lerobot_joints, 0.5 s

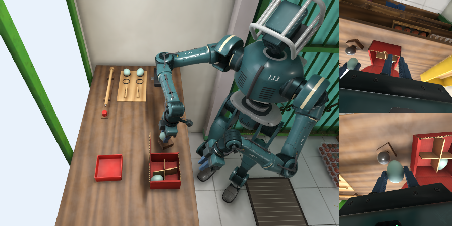R joints 83 37 -89 94 75 -93 92, 502 -197 950, 8 -17 -98, 57 81 -10, 44. L joints 48 14 -40 99 43 -99 7, 515 35 979, 30 -30 -91, 70 72 -1, 18. Torso joints 428. Base. Camera 1012 258 1878, -51 -43 -74, -69 72 5
{"right_j1.pos": 82.7, "right_j2.pos": 37.4, "right_j3.pos": -88.7, "right_j4.pos": 94.3, "right_j5.pos": 74.8, "right_j6.pos": -93.3, "right_j7.pos": 91.7, "right_grip.pos": 40, "left_j1.pos": 47.7, "left_j2.pos": 13.9, "left_j3.pos": -40.0, "left_j4.pos": 99.5, "left_j5.pos": 43.2, "left_j6.pos": -99.4, "left_j7.pos": 7.2, "left_grip.pos": 16, "t1.pos": 428.1, "forward.pos": 0.0, "left.pos": 0.0, "turn_left.pos": 0.0}

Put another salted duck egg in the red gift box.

{"right_j1.pos": 81.9, "right_j2.pos": 20.2, "right_j3.pos": -87.8, "right_j4.pos": 73.8, "right_j5.pos": 68.8, "right_j6.pos": -89.6, "right_j7.pos": 97.2, "right_grip.pos": 37, "left_j1.pos": 47.8, "left_j2.pos": 13.7, "left_j3.pos": -40.2, "left_j4.pos": 99.3, "left_j5.pos": 43.2, "left_j6.pos": -99.6, "left_j7.pos": 7.3, "left_grip.pos": 16, "t1.pos": 428.2, "forward.pos": -0.1, "left.pos": 0.0, "turn_left.pos": 0.0}
